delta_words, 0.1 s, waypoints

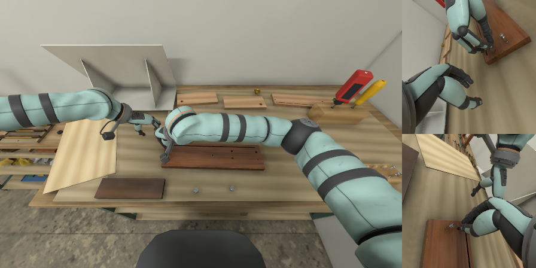R -121 418 271, -1 100 2, -77 -2 64, 0, tips 13 33 104, 17 44 105, 3 45 105. L -199 424 341, -7 99 10, -92 -2 -40, 34, tips 13 -16 105, 18 -62 105, 4 -63 105. Base. Head 0 42. Camera 479, 0 79 62, 100 0 0

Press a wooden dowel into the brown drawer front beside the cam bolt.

R down 3t499503499i501499500m500498499 L tipnear 1 open 1t500500500i500500500m500500500 B500500500 E501500
